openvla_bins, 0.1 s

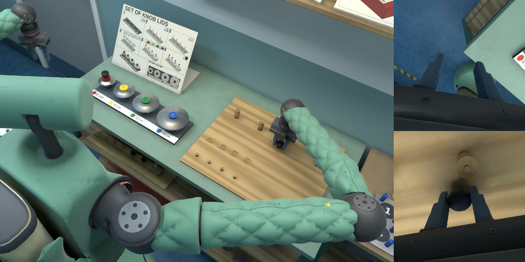R 345 56 1382, -4 64 77, 82 46 -34, 33. L -680 -323 1453, -4 64 77, 99 11 -4, 48. Base. Camera 1124, 4 -64 -77

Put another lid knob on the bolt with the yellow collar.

127 121 121 128 128 128 70 128 128 128 128 128 128 112 128 128 128
